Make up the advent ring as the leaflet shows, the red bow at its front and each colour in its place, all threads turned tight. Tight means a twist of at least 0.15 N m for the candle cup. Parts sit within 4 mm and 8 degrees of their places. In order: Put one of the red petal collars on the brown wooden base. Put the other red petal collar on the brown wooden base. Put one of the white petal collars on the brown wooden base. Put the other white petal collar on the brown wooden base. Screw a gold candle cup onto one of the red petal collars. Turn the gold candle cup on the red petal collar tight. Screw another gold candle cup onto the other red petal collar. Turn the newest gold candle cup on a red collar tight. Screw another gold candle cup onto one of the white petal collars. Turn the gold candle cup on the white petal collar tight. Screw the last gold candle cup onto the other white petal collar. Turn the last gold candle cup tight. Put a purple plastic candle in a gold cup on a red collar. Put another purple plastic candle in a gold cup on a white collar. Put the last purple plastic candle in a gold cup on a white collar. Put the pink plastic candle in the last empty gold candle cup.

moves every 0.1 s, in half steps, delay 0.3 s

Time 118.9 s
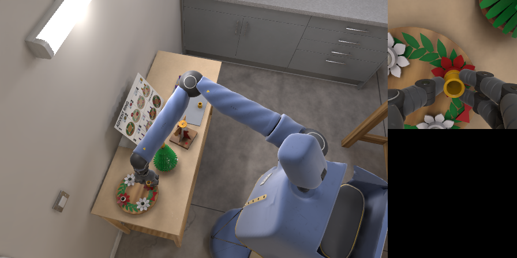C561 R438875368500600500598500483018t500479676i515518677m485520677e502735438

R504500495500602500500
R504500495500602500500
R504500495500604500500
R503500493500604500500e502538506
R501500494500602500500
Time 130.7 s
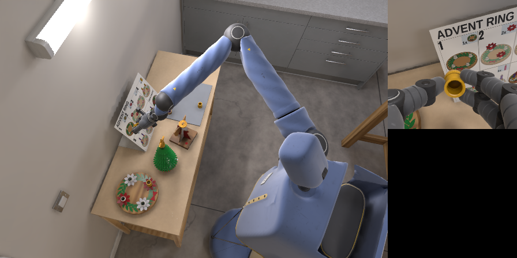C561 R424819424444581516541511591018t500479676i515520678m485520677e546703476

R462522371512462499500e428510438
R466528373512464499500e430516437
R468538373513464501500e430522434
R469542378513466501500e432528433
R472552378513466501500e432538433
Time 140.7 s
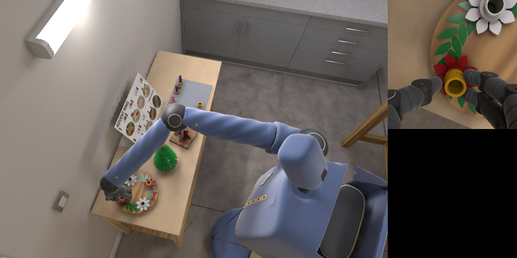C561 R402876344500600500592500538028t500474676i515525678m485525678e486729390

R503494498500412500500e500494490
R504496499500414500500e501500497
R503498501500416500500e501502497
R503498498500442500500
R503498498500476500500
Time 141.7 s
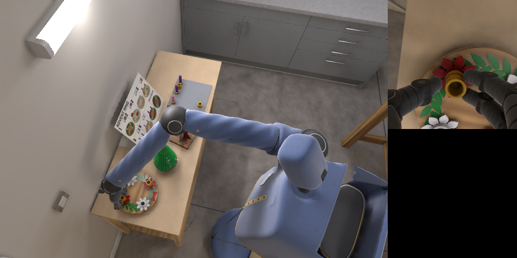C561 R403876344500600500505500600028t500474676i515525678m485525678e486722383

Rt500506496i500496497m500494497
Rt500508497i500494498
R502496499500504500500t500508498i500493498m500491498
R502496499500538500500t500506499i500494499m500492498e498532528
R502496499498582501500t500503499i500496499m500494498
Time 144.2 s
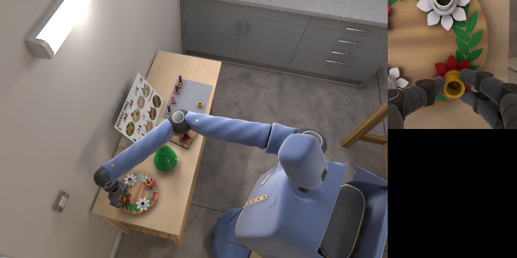C561 R403876345500600500453500412017t500479675i515519677m485520678e488765407

R502500499500602500500e503524493
R502500499500602500500
R502500499500600500500e501510494
R503500498501586502500t500510497i500494498m500493498e499502496
R504498502501548502500
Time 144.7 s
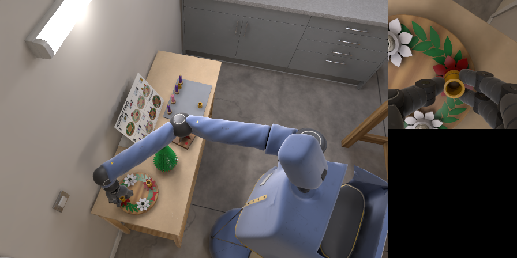C561 R403876345500600500400500493017t500479675i515518677m485520677e490773407

R504498502500516500500t500510497i500497499m500489497
hold
hold
Rt500506498i500498499m500492498
Rt500501500i500499500m500499500
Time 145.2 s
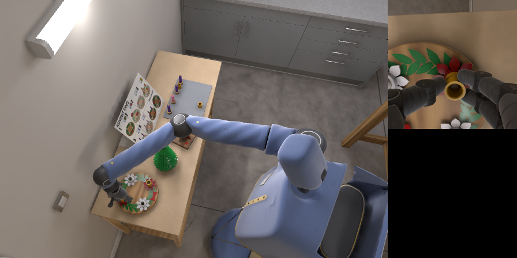C561 R403876344500600500405500532017t500480676i515516677m485523678e490774407

Rt500499500i500501500m500501500
Rt500497500i500503500m500502500
Rt500496500i500504500m500503500
Rt500494500i500509501m500505500
R502498503t500495500i500511501
Rt500496500i500511501m500501499
Ri500506501m500499500
Rt500498501i500501501m500499500
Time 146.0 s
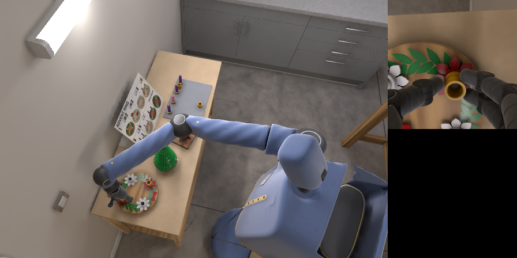C561 R403876345500600500405500532029t500474676i515523677m485528678e490774407

R502490499i500499500
R502472499e497476499
R502448499501496504500e500440517
R504424499500486517500e510416556
R509412503500478532500e526426594
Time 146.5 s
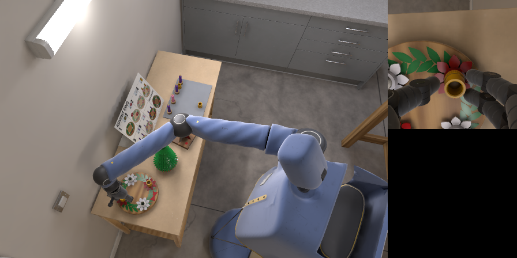C561 R404875345500600500405500532035t500471677i515528678m485528678e490773407

R514410510499472544500e542448617
R516410513501468550500e553460626
R517408517504466555500e559460624
R525410522510464554500e561466613
R529394531518460544500e558442594
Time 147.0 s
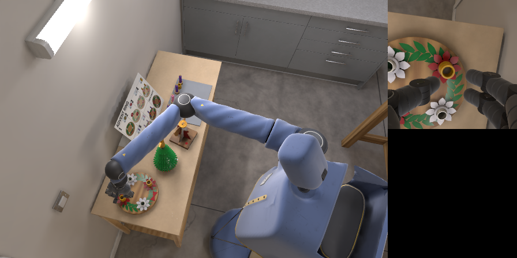C561 R405852346470595498405470513034t500471677i515528678m485528678e497753431

R534392539526456531500e556426578
R538388552535454515500e551410560
R543390563538452503500e555398552
R549396571542450498500
R555406579544450496500
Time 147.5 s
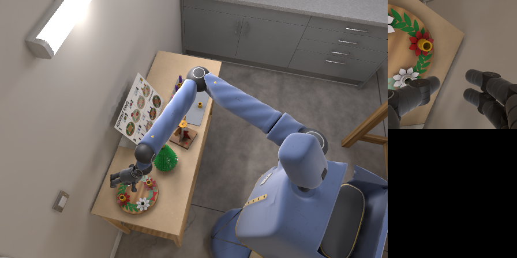C561 R412826356441580497423443471034t500471677i515528678m485528678e512735453

R559410586545450495500
R561422592547448494500e579422550
R563432595549448493500e583428550
R567438597550446492500e590434550
R569448600551446489500
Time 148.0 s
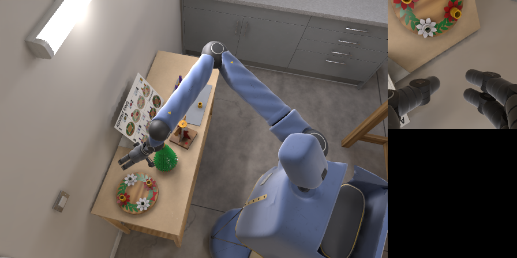C561 R425804375442581502445462426034t500471677i515528678m485528678e527715464

R572456604550446488500
R572464608551446486500e598468551
R573472610552444484500e601472547
R573480610552444484500e602482546
R575486609551444482500e601494544
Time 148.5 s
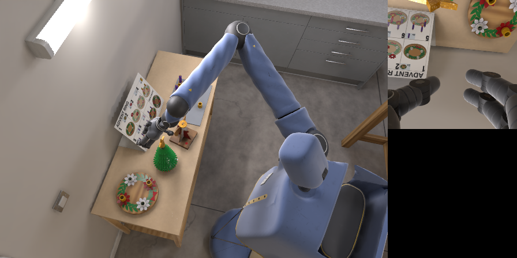C561 R445790405444582511494509401034t500471677i515528678m485528678e556697480

R575492609550446480500e600502543
R575500609550446478500e596508541
R573508610547446477500e598516539
R573514610546446475500e597524538
R575522609546446475500e597532535
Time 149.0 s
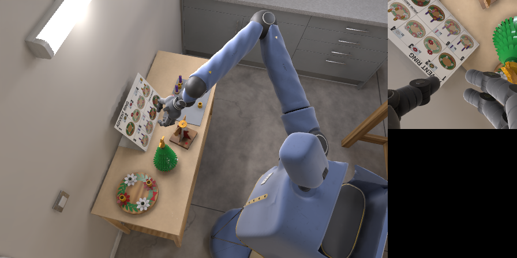C561 R463787432448583520541544420034t500471677i515528678m485528678e578695489

R573528605545446474500e592536531
R572538604544448472500e588542529
R570544602541448472500e587548527
R570554598538450471500e582554524
R568560594537452469500e579556523
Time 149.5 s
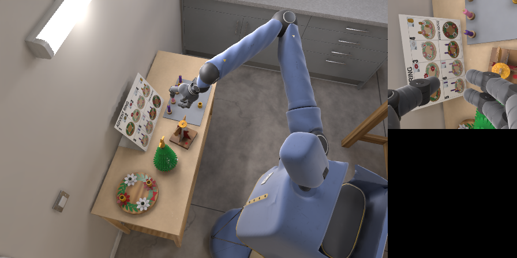C561 R484794464455584530583552479034t500471677i515528678m485528678e608702499

R564572589536452471500e574562519
R559578586533452470500e569560516
R557588579531454471500e562564513
R552596571530456472500e554564511
R545606561526458475500e543564509
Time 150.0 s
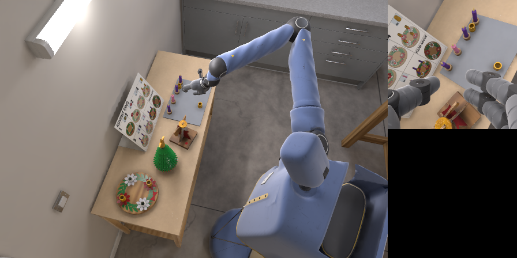C561 R502812489461584538591527533034t500471677i515528678m485528678e628716504

R538612552522462475500e535558508
R531620542520466479500e522556507
R524620532516474484500e512554506
R518620519509486492500e500556507
R510606510503496498500
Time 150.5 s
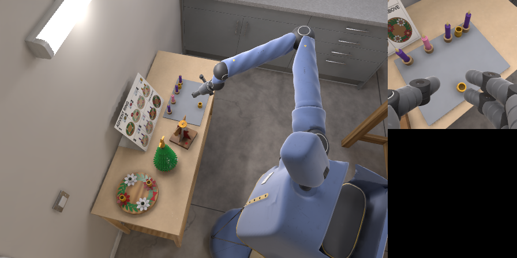C561 R513840506466584543575496566034t500471677i515528678m485528678e636730507

R507580503e501548504
R503550498e511546502
R499520496e511534502
Re507514500
R498494497501500502500
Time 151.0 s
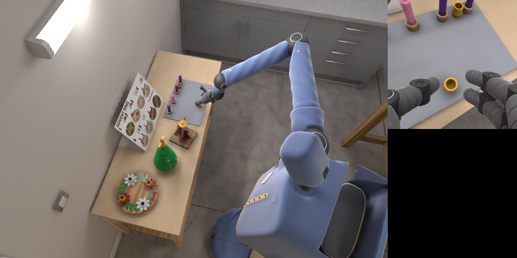C561 R516865510468584544570490570034t500471677i515528678m485528678e635742508

hold
hold
hold
hold
R499496496
hold
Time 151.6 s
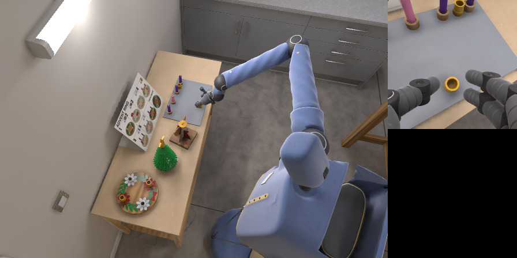C561 R515866509467583544570490570034t500471677i515528678m485528678e635743508

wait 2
R498506504489500491500e494514502
R495518511475500481500
R490528514463500472500
R490528514458498468500
R491528511457498466500
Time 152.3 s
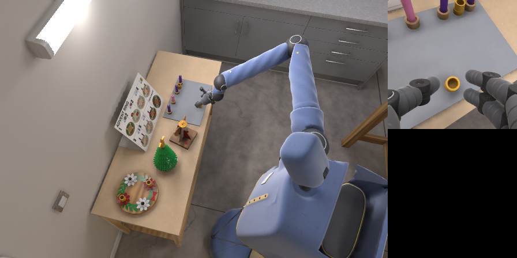C561 R515867510470587540570491571034t500471677i515528678m485528678e633744508

R494530509458500468500
R496530505469500476500
R499532503481500486500
R502528499
R503524498499500498500t500505500i500496500m500495500
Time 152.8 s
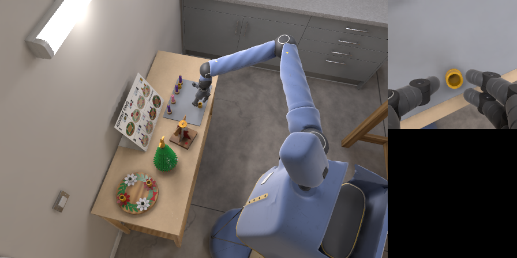C561 R513877513496600506568499573034t500471677i515528678m485528678e614744508

R502514496t500513500i500488500m500488500
Rm500488500
Rt500502499i500499499m500498499
Rt500503497i500498498m500497498
Rt500508496i500495497m500495497
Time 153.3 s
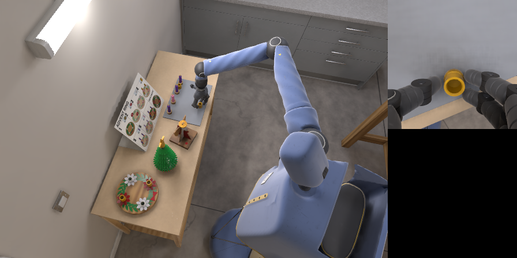C561 R514883513500600500568500574021t500478677i515522678m485521679e611747508

Rt500510496i500493498m500493498
R501496497t500509497
Rm500493498
hold
hold
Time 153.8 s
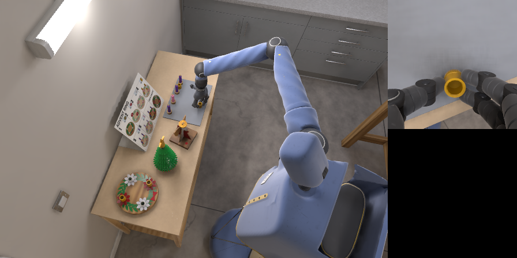C561 R514883513500600500568500574018t500480676i515521677m485520678e611747508

R501476497
R493454497
R462436495505494504500
R426432488509488506500
R398438466514484510500
R390450442516482513500
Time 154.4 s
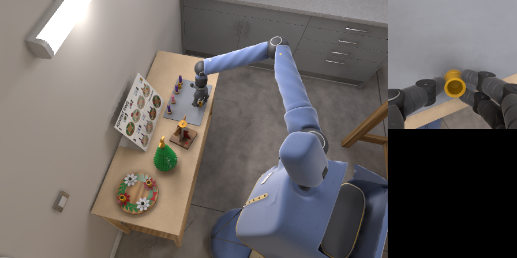C561 R512878513499600501567500574018t500480676i515521677m485520678e611744508

R393460423514478513500e430484487
R398466412510478510500e420482482
R400470404506476505500e412484478
R403476402502476503500e403492472
R406478399501476502500
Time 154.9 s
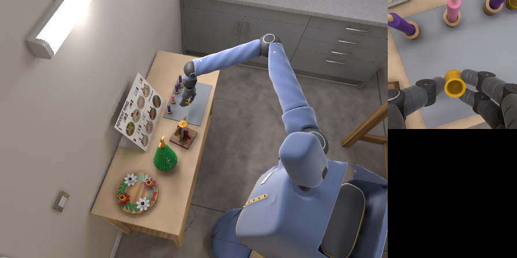C561 R486864501489599511554497584018t500480676i515521677m485520678e593738505

R408482396500474500500
R412484393500474500500
R412486391501474502500e400498454
R415488388501474502500e402492449
R416490385501472502500e405498447
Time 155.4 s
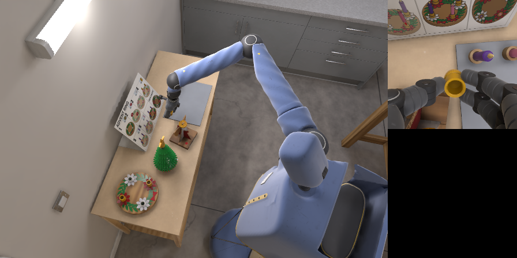C561 R460860475485598510534496594018t500480676i515521677m485520678e567735496

R422492386500472500500e408506444
R423492385500474500500e410506440
R425494381501476502500e407506433
R427498380501476502500e413504431
R430500378501476502500e416508427
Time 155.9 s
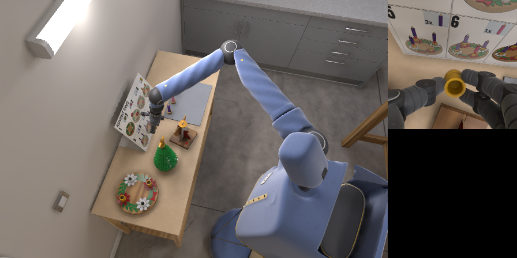C561 R438858446483598507511495599018t500480676i515521677m485520678e542733482

R432500377501476502500
R439504377502476499500
R442506374501478497500
R449508370499480491500
R458512369497482482500
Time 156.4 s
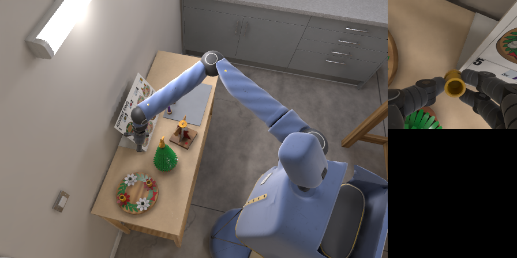C561 R419858415482598504489494599018t500480676i515521677m485520678e519734461

R480520373498488480500
R503526388499494481500
R520526423499498488500
R523522460498500494500
R516512489t500507498i500493498
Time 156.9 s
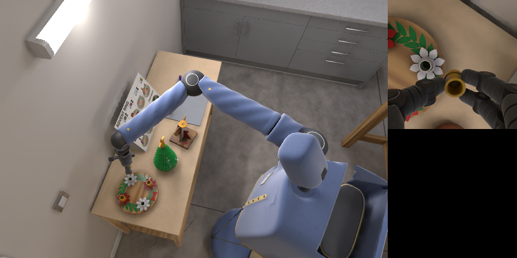C561 R409863382495600500473498596018t500480676i515521677m485520678e499739434

R508504497499500498500
hold
hold
R494506495
R488514494
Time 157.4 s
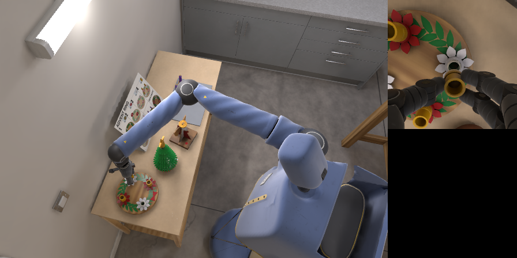C561 R413867375500600500473500596018t500479676i515521677m485520678e498741431

R488520494
R489522495
R494520495
R499516496
R502514496
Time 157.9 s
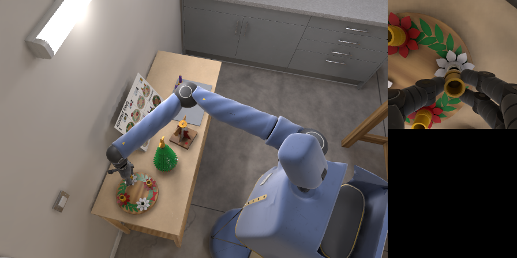C561 R411870374500600499473501596018t500479676i515521677m485520678e497744429

R502512499
hold
R501500497501506502500
R501500497501544502500
R501500497500584500500
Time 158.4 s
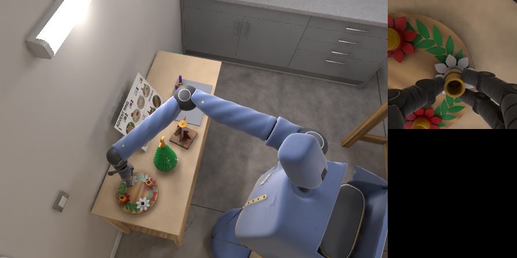C561 R410875374500600499473501596018t500479676i515520677m485520678e496747428

R499502496500604500500
R499502496500604500500
R501500497500604500500
R501500497500604500500
R501502497500606500500
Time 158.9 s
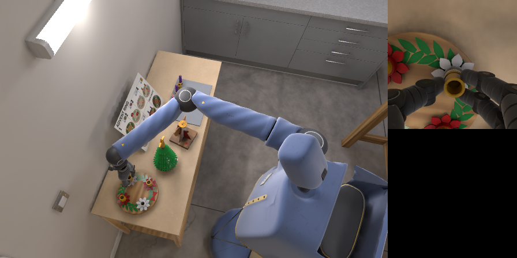C561 R410875374500600500531500595018t500479676i515520677m485519678e497755429

R501502497500606500500
R501502497500606500500
R501500497500604500500
R502502496500604500500
R503502498500604500500
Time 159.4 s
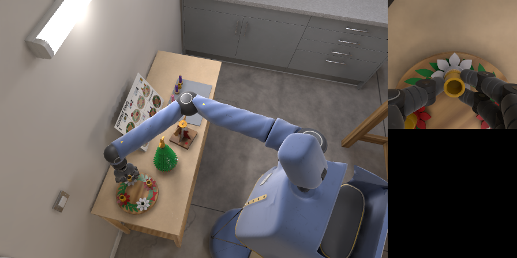C561 R409875374500600500595500531018t500479676i515520677m485519677e498765431

R503500498500604500500
R503500498500602500500e501526494
R503502498501602502500e498514494
R502500496500600500500e498506494
R502500496500600500500e498502494
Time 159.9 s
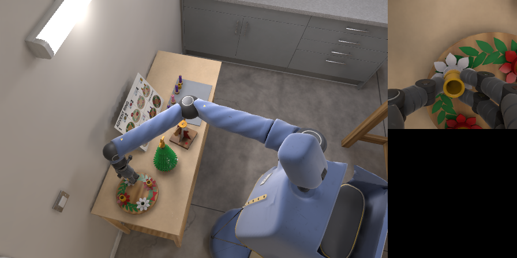C561 R409875375500600499581500441018t500479676i515520677m485519677e499772431

R503502498500598500500e494504492
R503500498500600500500e499506496
R504500495500600500500e499504496
R504500495500600500500e499502496
R504500495500600500500e499502496
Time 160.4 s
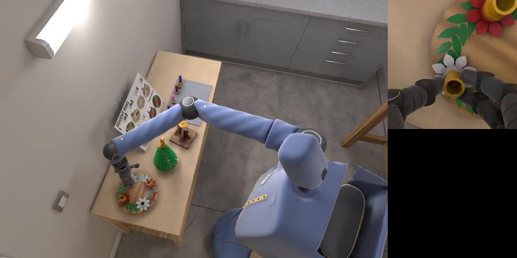C561 R409875375500600500503500400018t500479676i515520677m485519677e499773431

R504500495500598500500e499504496
R504500495500598500500e499504496
R504500495500600500500e499504496
R504500495501600502500e501504497
R503500493501600502500e499504496
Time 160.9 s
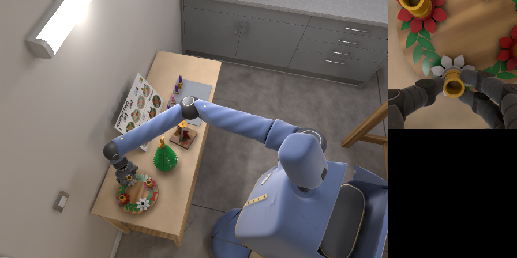C561 R410875375500600500423500436018t500479676i515520677m485519677e499773431

R503500493498598501500e498502497
R503500493498596501500e497502495
R502500496500566500500
R502500496500528500500
R502500496500506500500
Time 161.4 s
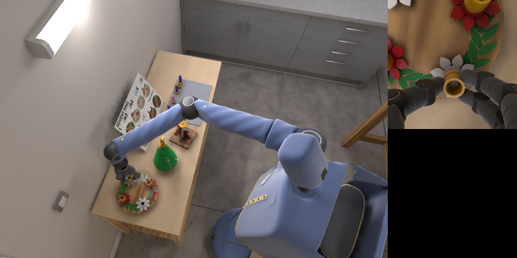C561 R410875375500600500402500521018t500479676i515520677m485519677e500772432

hold
hold
Ri500496499m500496499
Rt500503499i500498499m500498499
Rt500499500i500501500m500501500
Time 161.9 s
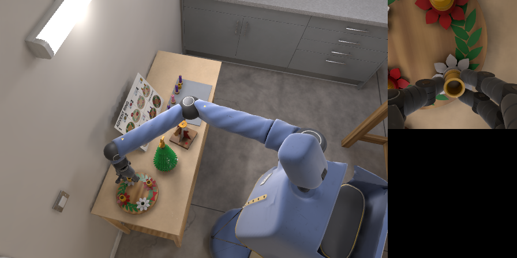C561 R410875374500600500409500541019t500479676i515521677m485520678e500773432

Rt500498500i500502500m500502500
Rt500497500i500503500m500503500
Rt500497500
Ri500502500m500502500
Rt500498500i500501500m500502500
R501496497500496500500m500502500
R501496497500466500500t500499500e495478496
R499498498500426500500t500499500
R500496500500402500500i500501500
